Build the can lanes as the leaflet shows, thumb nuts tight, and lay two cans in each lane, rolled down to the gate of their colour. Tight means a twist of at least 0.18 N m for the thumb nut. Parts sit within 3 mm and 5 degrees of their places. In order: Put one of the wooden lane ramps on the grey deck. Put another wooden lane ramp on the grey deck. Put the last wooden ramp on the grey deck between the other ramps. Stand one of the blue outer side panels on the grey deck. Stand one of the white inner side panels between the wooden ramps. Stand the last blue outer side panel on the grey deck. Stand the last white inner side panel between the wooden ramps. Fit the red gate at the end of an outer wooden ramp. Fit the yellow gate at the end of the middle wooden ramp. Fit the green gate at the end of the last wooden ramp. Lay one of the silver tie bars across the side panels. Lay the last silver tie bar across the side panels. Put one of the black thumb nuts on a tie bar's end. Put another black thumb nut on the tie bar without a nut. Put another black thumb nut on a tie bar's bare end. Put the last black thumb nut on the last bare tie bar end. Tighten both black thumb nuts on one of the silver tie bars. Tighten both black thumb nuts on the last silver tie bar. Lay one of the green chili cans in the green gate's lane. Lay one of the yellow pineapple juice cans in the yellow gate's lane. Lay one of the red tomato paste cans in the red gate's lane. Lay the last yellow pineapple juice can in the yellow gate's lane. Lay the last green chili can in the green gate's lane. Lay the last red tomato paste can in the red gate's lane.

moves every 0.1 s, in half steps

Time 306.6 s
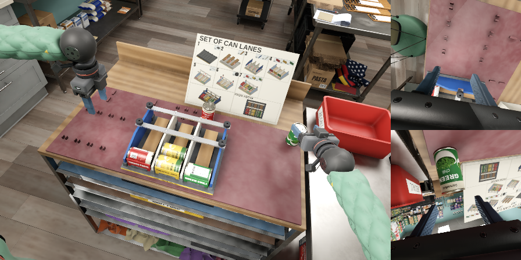C548 R611660400498534594400500498075e611639221 L428644397500600500527500596062e303602396

R496546511
R495564518e502514533
R497560517
R496552516
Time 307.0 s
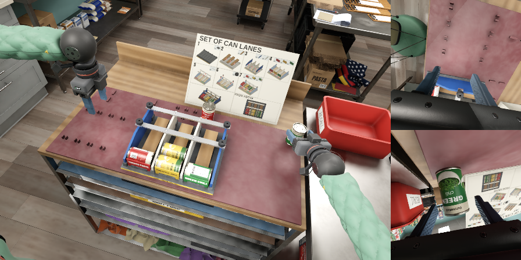C548 R611672403498534594400500498075e611641225 L429644397500600500527500596062e303602396

R496540511
R497524505
hold
hold
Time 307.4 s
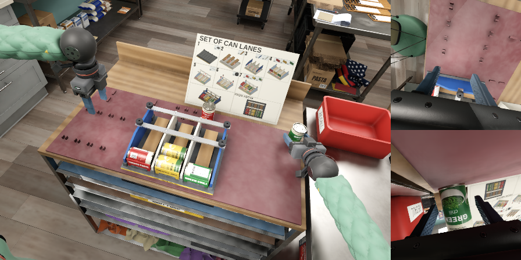C548 R611679405498534594400500498075e611644227 L429644397500600500528500596062e303602396

R496494500500500500460
R496496500500500500460
R496496500500500500460
R497496498500500500460
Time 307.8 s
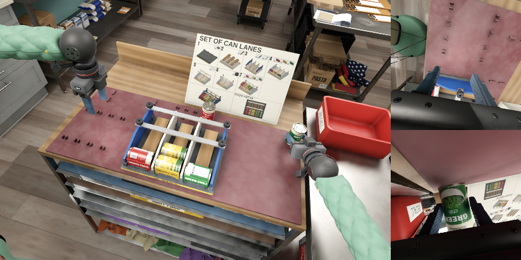C548 R611679405498534594400500498053e611644227 L428644397500600500527500596062e303602396

R497496498500500500490
R497496498500500500490
R497496498498500499490
hold
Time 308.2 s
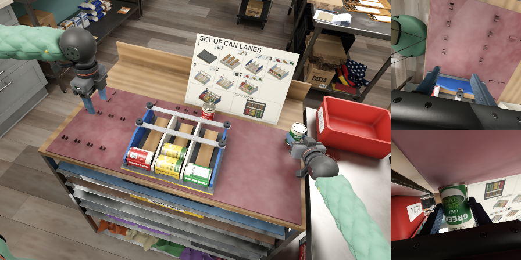C548 R611678405498535594400500498052e611643227 L428644397500600500527500596062e303602396

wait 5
R497496498
hold
hold
R483478493496496500500
R466460488487490499500
